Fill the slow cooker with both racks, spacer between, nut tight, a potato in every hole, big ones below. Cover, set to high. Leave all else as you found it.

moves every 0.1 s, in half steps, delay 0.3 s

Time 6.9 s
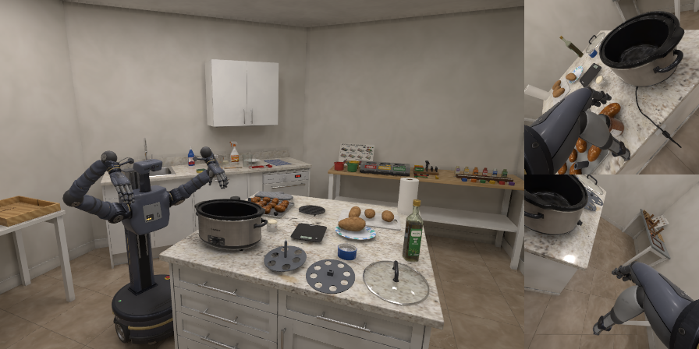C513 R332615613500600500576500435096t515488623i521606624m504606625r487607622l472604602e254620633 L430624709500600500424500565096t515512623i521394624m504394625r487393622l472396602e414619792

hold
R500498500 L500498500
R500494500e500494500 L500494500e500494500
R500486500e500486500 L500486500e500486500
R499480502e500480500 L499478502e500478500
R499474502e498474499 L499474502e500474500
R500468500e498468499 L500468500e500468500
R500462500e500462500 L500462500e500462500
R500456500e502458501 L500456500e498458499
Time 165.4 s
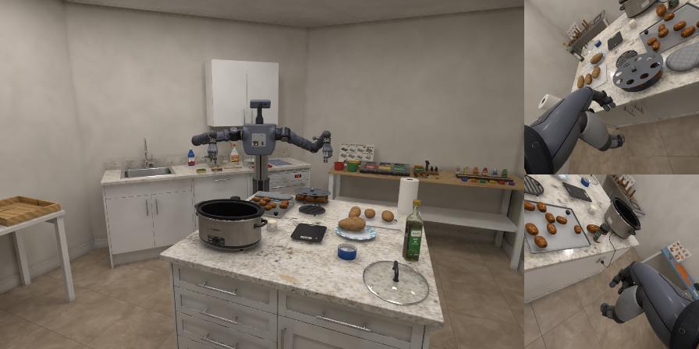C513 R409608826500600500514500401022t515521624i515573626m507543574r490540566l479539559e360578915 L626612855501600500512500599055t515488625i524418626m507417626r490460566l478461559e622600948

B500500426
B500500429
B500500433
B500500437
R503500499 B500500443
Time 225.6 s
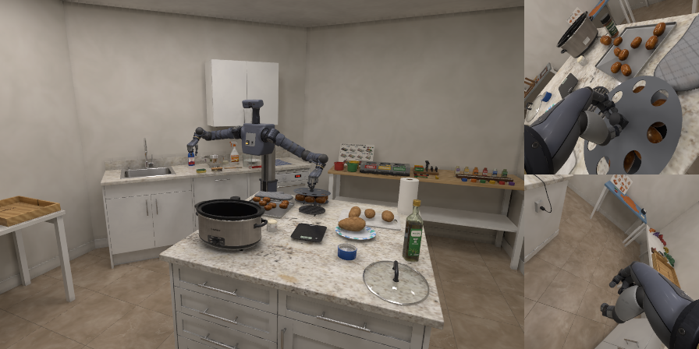C513 R354608906500600500450500414022t515521624i515573626m507543574r490540566l479539559e370578999 L594649795500600501574499568020t516471624i524433625m506437625r490457556l478458551e596606884

L501498503502530501500
L499496502500510500500
Lt497470488i498521493m500510496
hold
Lt497477492i498516495m500508497
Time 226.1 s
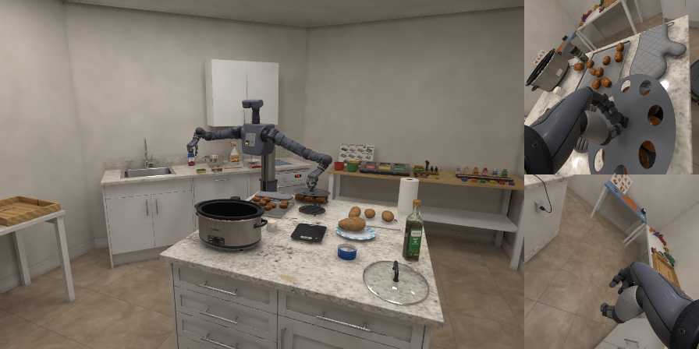C513 R354608906500600501450500414022t515521624i515573626m507543574r490540566l479539559e370578999 L594649795500600501595500530020t519470624i523432626m505438624r490457556l478458551e596601872

L501498503500502500500t499492498i499505499m500503499
Lt500501500i499499500m500499500
Lt500502500i500498500m500498500
Lt500503500i500497500m500497500
Lt500504500i500496500m500496500
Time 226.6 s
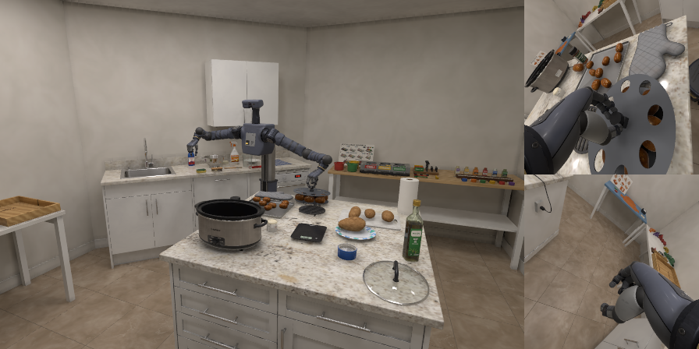C513 R354608906500600500450500414022t515521624i515573626m507543574r490540566l479539559e370578999 L594649795500600501595500530020t518470624i523432626m505438624r490457556l478458551e596601873

Lt498506500i500495500m501493500r500502504l500502503
Lt497505500i500498500m501492500r500501504l500501503
Li501501499m501495500r500502507l501502506
Lr500501505l501501503
L500496500t499501500m500501500r500500504
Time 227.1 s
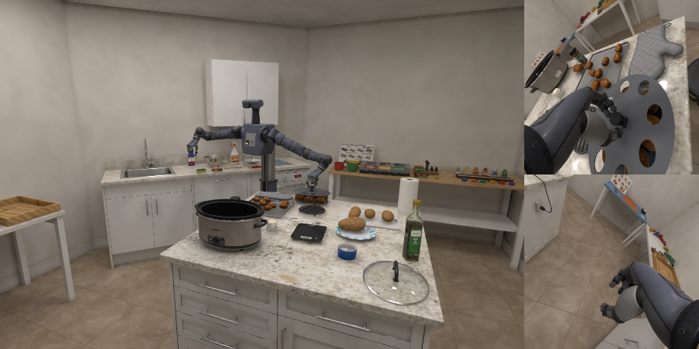C513 R354608907500600500450500414022t515521624i515573626m507543574r490540566l479539559e370578999 L594649795500600501596500529031t519475624i523426626m505432625r490458556l478458551e596601872

L500480500r500500502l500500502
L498462499r500500502
L493442500500494500500r500500502
L481434501500486500500m500499500r500500502l500500502e511486518
L452458502500476500500e501516531
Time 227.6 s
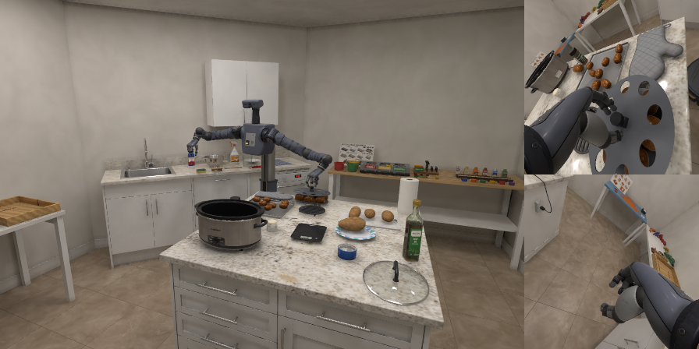C513 R354608907500600500450500414022t515521624i515573626m507543574r490540566l479539559e370578999 L594647795500600501596500529036t516479624i524428625m506428625r490459564l479460556e596601873

L420486502500466500500t499501500i500499500m500498500e486548536
L402498501500466500500l501501501e482550536
L398500501499472502500t500502500i500498500
L398500501499476502500
L398500501499476502500t500502500i500498500m500499500
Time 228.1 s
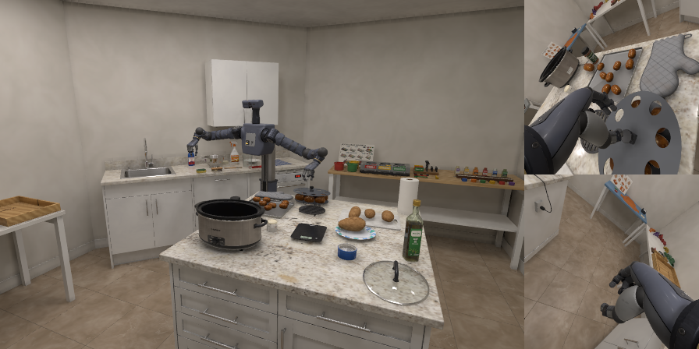C513 R354608907500600500450500414022t515521624i515573626m507543574r490540566l479539559e370578999 L584635795500600501589499546037t515479624i524427625m506427625r490459566l478460559e596604878

L397500503499476502500
L397500503500476500500t500502500m500498500
L398498501500476500500i500499500
L396498500499476502500t500502500i500498500m500498500
L398500501501476503500
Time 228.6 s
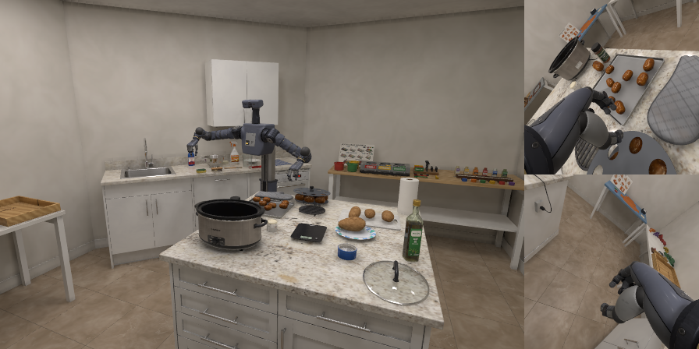C513 R354608907500600500450500414022t515521624i515573626m507543574r490540566l479539559e370578999 L556635796500600500575500566041t515481624i524425625m506425625r490460566l479461560e593611882

L398500501501476503500t500502500m500498500
L398500501499476502500
L397500503500474500500t500502500i500498500m500498500
L397502503500474500500
L398510501499476502500
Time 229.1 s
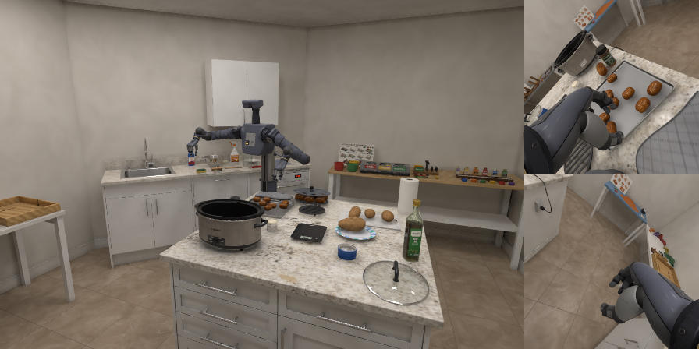C513 R354608907500600500450500414022t515521624i515573626m507543574r490540566l479539559e370578999 L528635796500600500559500581045t515483624i524423625m506423625r490460566l479461560e589613874

L409532501499476502500
L423554502500476500500
L446572501500480500500
L468580503499484502500
L484568504501490503500
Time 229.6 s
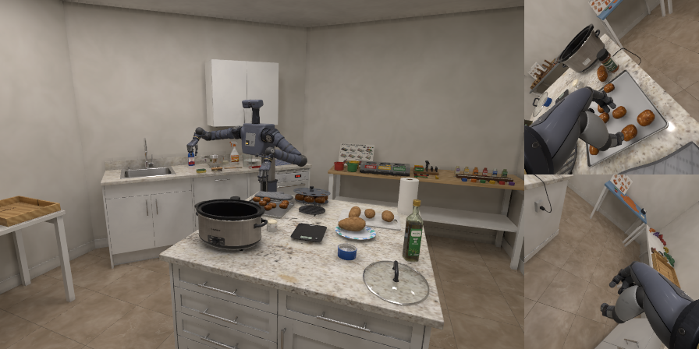C513 R354608907500600500450500414022t515521624i515573626m507543574r490540566l479539559e370578999 L501639796500600500538500592049t515485624i524421625m506421625r490460566l479461560e579613854

L494546503502494501500
L499524502
hold
hold
L500500500
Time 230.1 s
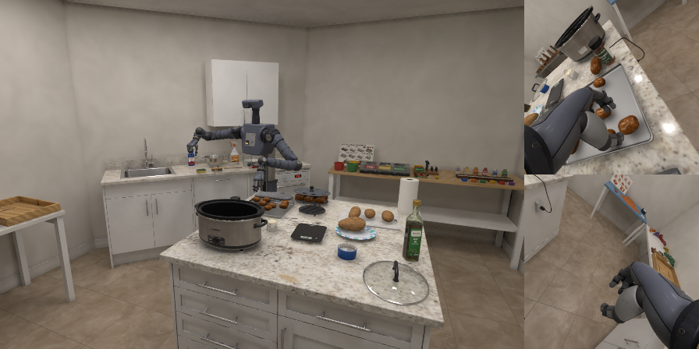C513 R354608907500600500450500414022t515521624i515573626m507543574r490540566l479539559e370578999 L492656797500600500525500597049t515485624i524421625m506421625r490460566l479461560e571622855

hold
hold
L501500498
L501502498
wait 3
L500518500
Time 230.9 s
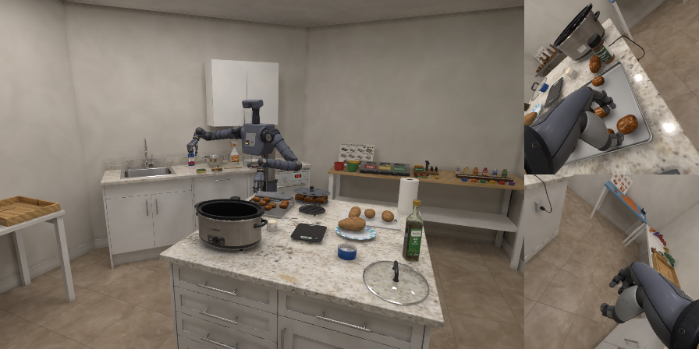C513 R354608907500600500450500414022t515521624i515573626m507543574r490540566l479539559e370578999 L492657796500600500525500597049t515485624i524421625m506421625r490460566l479461560e570622855

L499540497497502501500
L499556497497504501500
L499562497500504500500
L498554499
L500538500
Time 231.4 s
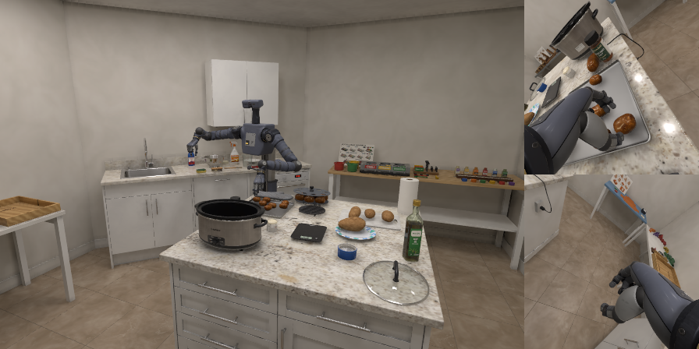C513 R354608907500600500450500414022t515521624i515573626m507543574r490540566l479539559e370578999 L492663796500600499526501597049t515485624i524421625m506421625r490460566l479461560e570623856

L500520500
hold
hold
Lt500495500i500504500m500504500
Lt500488500i500512500m500511500
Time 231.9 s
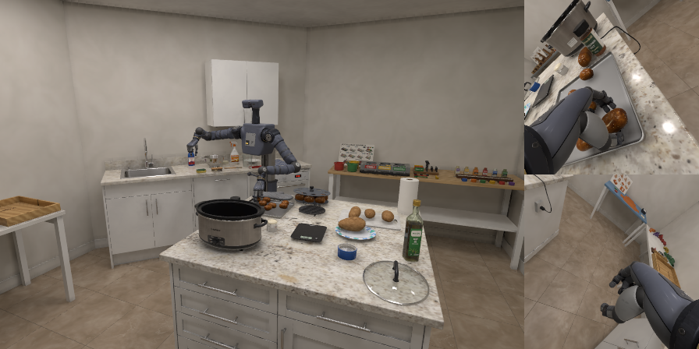C513 R354608907500600500450500414022t515521624i515573626m507543574r490540566l479539559e370578999 L492674796500600500527500596049t515485624i524421625m506421625r490460566l479461560e569626860

Lt500488500m500511500
Lt500490500i500511500m500511500
Lt501497499i499499500m500500499r500500499l500500499
Lt501489497i499501499m500501498r500500497l500500498
Lt502482495i498503498m500504497l501500497
Lt501484496i499506498m500506498r500500497
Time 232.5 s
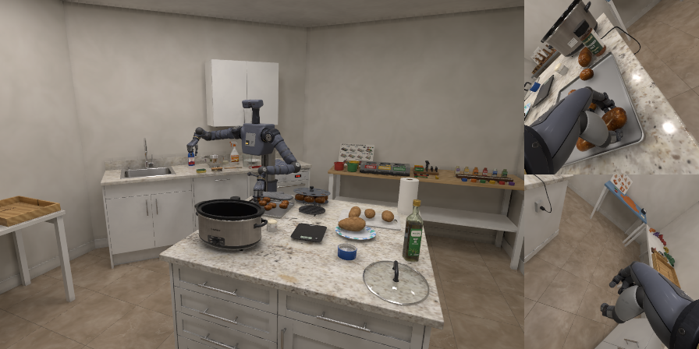C513 R354608907500600500450500414022t515521624i515573626m507543574r490540566l479539559e370578999 L492674796500600500527500596035t515479625i525430626m506429626r490460566l479461560e569626860

L500498500t501485497i499510499m500510498r500500497l501499497
L500488500i499510498r500500497
L500474500r500500497l500500498
L500460500i499508498r500500497l500500498
L502454501
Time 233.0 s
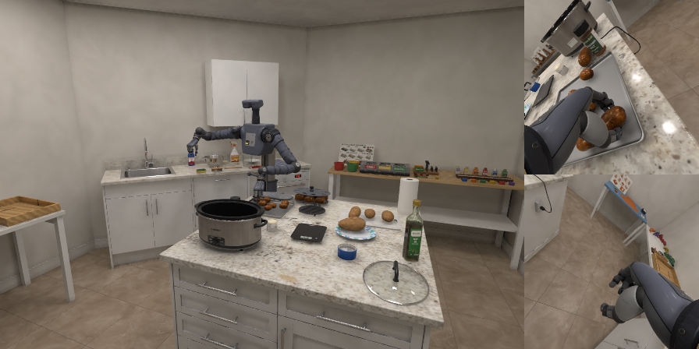C513 R354608907500600500450500414022t515521624i515573626m507543574r490540566l479539559e370578999 L492674796500600500527500596033t515476624i524428625m506427625r490460563l479461556e569626860

L500462500t501483496m500507498r500499497l500499498e507484483
L500472500
L499484502
L500494500r499499499l500499499
hold
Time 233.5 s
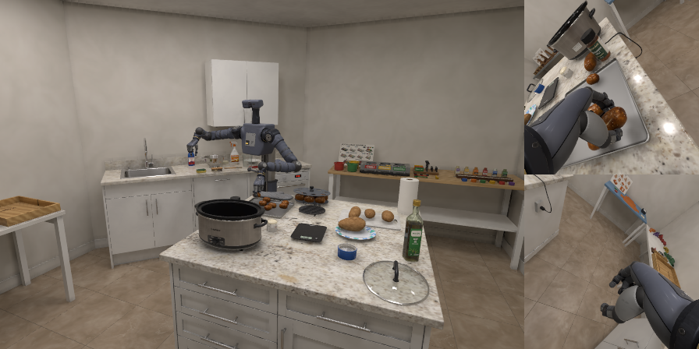C513 R354608907500600500450500414022t515521624i515573626m507543574r490540566l479539559e370578999 L492664796500600499527501596033t515478624i524429625m506429625r490460559l479460553e571623857

hold
L503480502r500499499l500499499
L508458502500502500500
L514434504
L523416504502504501500
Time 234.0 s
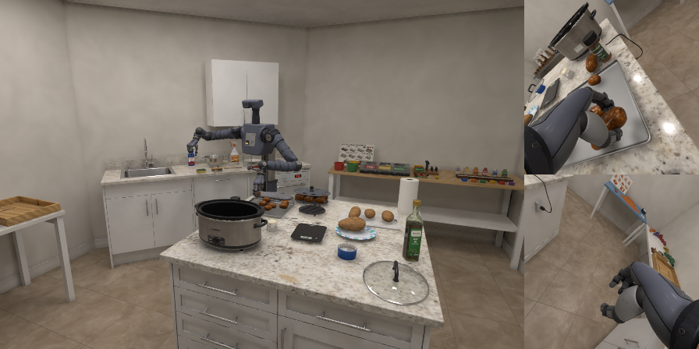C513 R354608907500600500450500414022t515521624i515573626m507543574r490540566l479539559e370578999 L492662796500600500527500596033t515478624i524429625m506429625r490458557l478459552e571623856

L540412507506504501500
L557420510512506500500
L575440514518506501500
L590458515523506504500
L598478518526506503500
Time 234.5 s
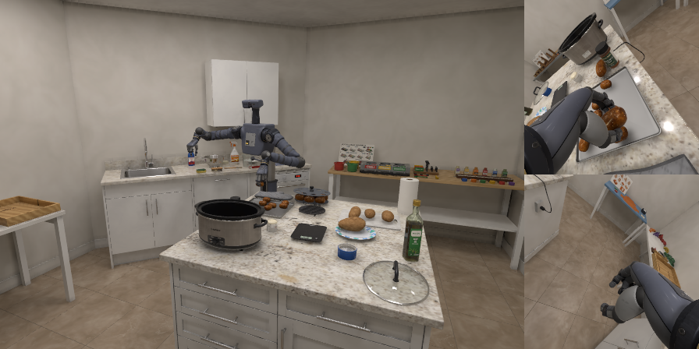C513 R354608907500600500450500414022t515521624i515573626m507543574r490540566l479539559e370578999 L499642797499600502530498595033t515477624i524429625m506429625r490458556l478458551e577615853

L601490517524506502500
L603496518518506501500
L605500519511506502500
L605502522503506499500
L604502523494506499500
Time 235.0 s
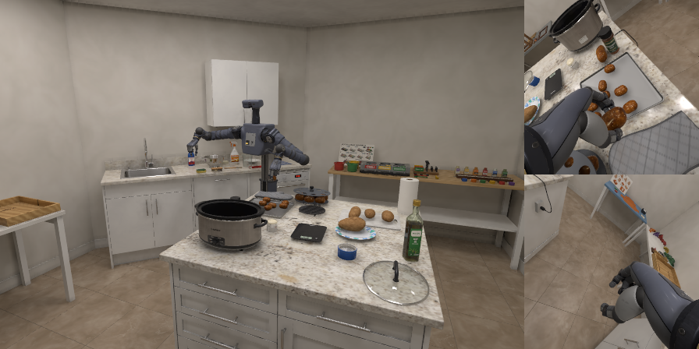C513 R354608907500600500450500414022t515521624i515573626m507543574r490540566l479539559e370578999 L524634802497597522536480591033t515477624i524429625m506429625r490458556l478458551e586612865

L602504524487506499500
L602506524480506498500
L601506526477504496500
L599510525476504498500
L585534521480506498500
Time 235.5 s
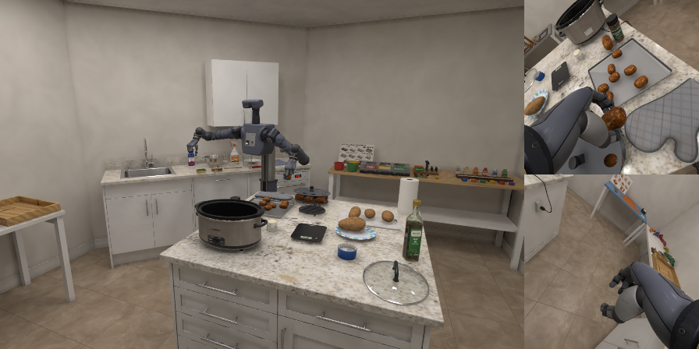C513 R354608907500600500450500414022t515521624i515573626m507543574r490540566l479539559e370578999 L552634808498598518542485590033t515477624i524429625m506429625r490458556l478458551e590615886

L567558516488506497500
L539568509494504499500
L517566503
L504552500498502499500
L500538500t501487497i500505499m499506498
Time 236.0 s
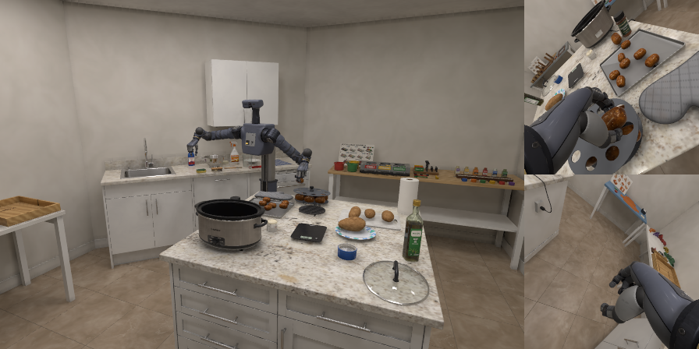C513 R354608907500600500450500414022t515521624i515573626m507543574r490540566l479539559e370578999 L575643813500600501546500589033t515477624i524429625m506429625r490458556l478458551e586620906

L500520500t500496500i500502500m500502500
Lt500501500i500499500m500499500
Lt500502500i500498500m501498500
Lt500503500i500497500m500497500
Lt500504500i500496500m500496500
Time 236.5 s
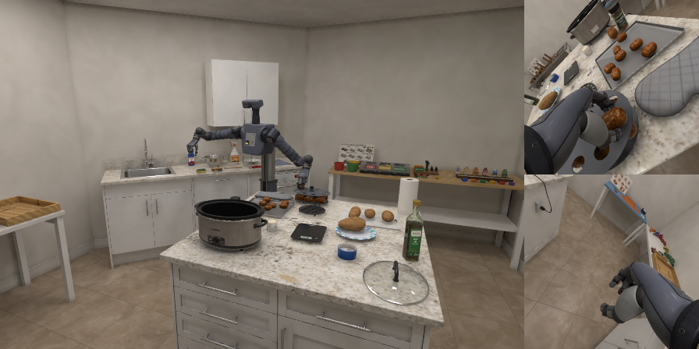C513 R354608907500600500450500414022t515521624i515573626m507543574r490540566l479539559e370578999 L576654813500600499547501588035t515478624i524429625m506428625r490458556l478458551e582623910

Lt500505500i500495500m500496500r500500503l501502502
Lt500503500i500497500r500501504l500501502
Lr500502507l501502506
Lr500500504l500501503
L500498500r500500504
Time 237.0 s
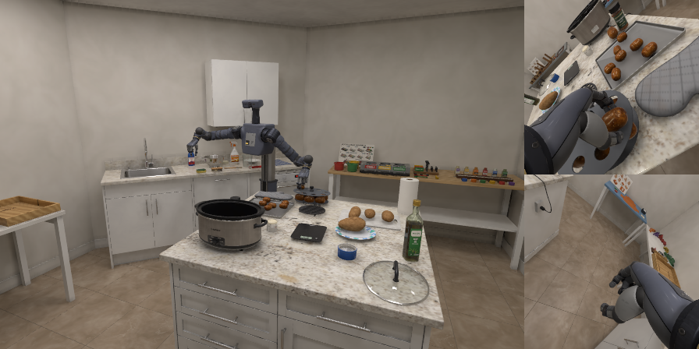C513 R354608907500600500450500414022t515521624i515573626m507543574r490540566l479539559e370578999 L576654813500600499547501588045t515484624i524423625m507423625r490458557l478459552e582623910

L498480499500498500500i500499500r500500502l500501503
L498456496500494500500r500500502l501501503
L489432487500484500500r500500502
L477420473502468501500m500499500r500500502l500500502
L458438448502454501500r500501501
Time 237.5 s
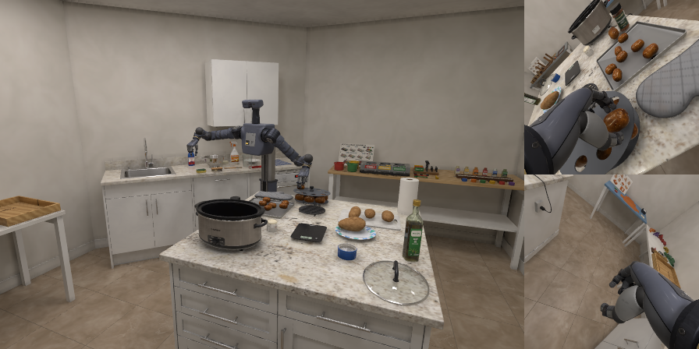C513 R354608907500600500450500414022t515521624i515573626m507543574r490540566l479539559e370578999 L576651813500600499546501589047t515484624i524422625m507422625r490459564l478461557e582623909

L443464427500444500500t500501500
L435484416500438500500
L432494414500438500500i500499500
L432500414500438500500
L433506415500438500500m500499500
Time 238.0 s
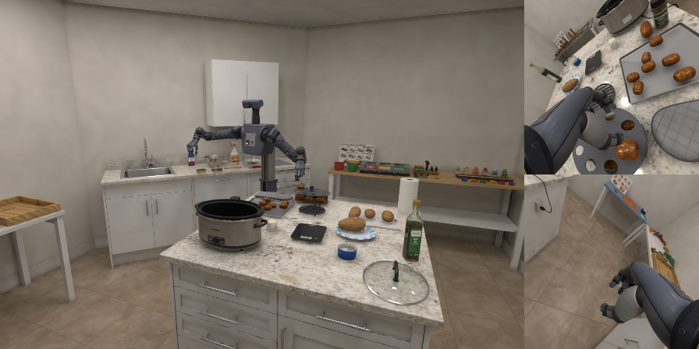C513 R354608907500600500450500414022t515521624i515573626m507543574r490540566l479539559e370578999 L565636800500600500509500600048t515485624i524422625m507422625r490460566l478461560e585622897

L438524423498440499500
L447548432498446499500
L461572452500458500500
L476584470500472500500
L489572487499484502500
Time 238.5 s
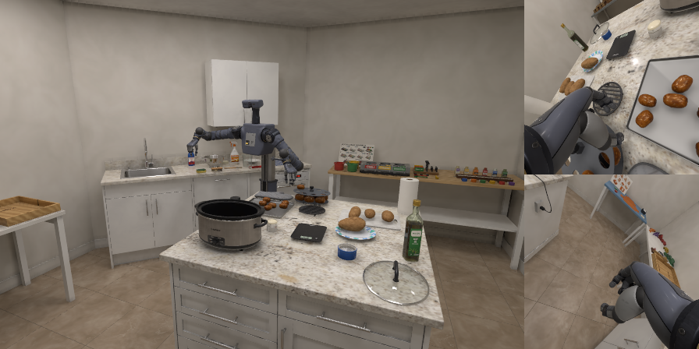C513 R354608907500600500450500414022t515521624i515573626m507543574r490540566l479539559e370578999 L548640778500600500453500588049t515485624i524421625m507421625r490460566l478461560e575624866

L496550495497492501500
L497526501
hold
L500500500500500500500
hold
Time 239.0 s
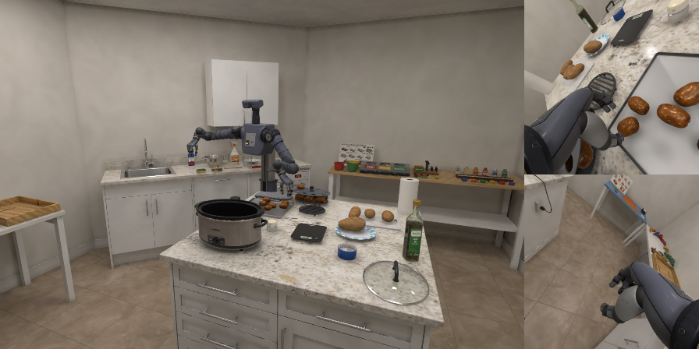C513 R354608907500600500450500414022t515521624i515573626m507543574r490540566l479539559e370578999 L543657772500600500436500577049t515485624i524421625m507421625r490460566l478461560e565629860

L502502501
L502518501500502500500
L502536501502504501500
L499554502502504501500
L499562502500504500500
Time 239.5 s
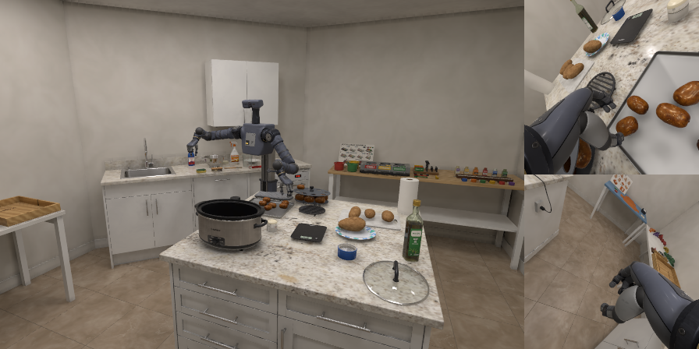C513 R354608907500600500450500414022t515521624i515573626m507543574r490540566l479539559e370578999 L543658771500600500436500577049t515485624i524421625m507421625r490460566l478461560e565629860

L500554500
L500540500
L500520500
hold
hold
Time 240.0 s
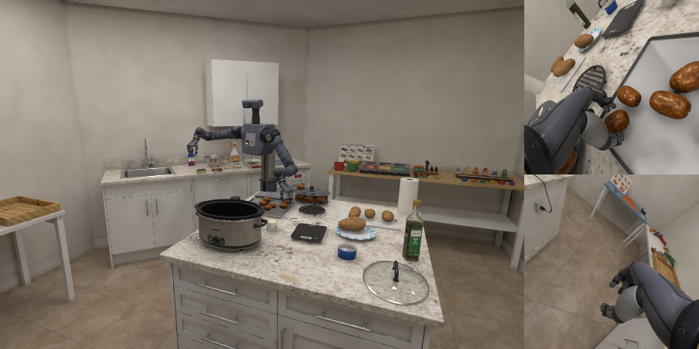C513 R354608907500600500450500414022t515521624i515573626m507543574r490540566l479539559e370578999 L543672772500600501439499579049t515485624i524421625m507421625r490460566l478461560e563632864

Lt500496500i500504500m500505500
Lt500488500i500512500m500512500
Lt500488500m500512500
Lt500489500i500511500
Lt501496499i499500500m499500499l501500499
Lt502489497i499502499m499503498r500500497l501499498
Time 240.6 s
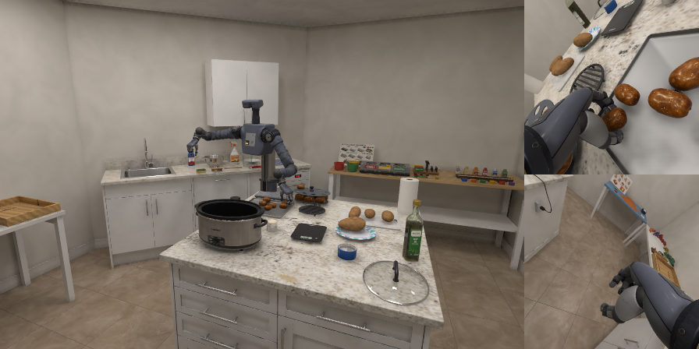C513 R354608907500600500450500414022t515521624i515573626m507543574r490540566l479539559e370578999 L543674772500600500439500579037t514479625i524428625m507428626r490460566l478461560e563633865

Lt502483495i498505498m499506497l501500497
Li499507498r500500497
L500498500t501483496i499511498m500510497r500500497l501500497
L500488500r500500497e507494495
L500474500l501500498
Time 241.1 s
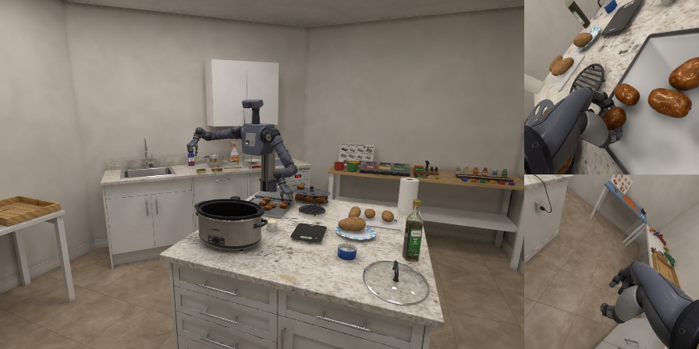C513 R354608907500600500450500414022t515521624i515573626m507543574r490540566l479539559e370578999 L543674772500600500439500579033t515477624i524428625m506429625r490460563l479461557e563633865

L502462501r500500497l500500498
L502454501
L500460500
L498472499r500499498l500499498
L500484500
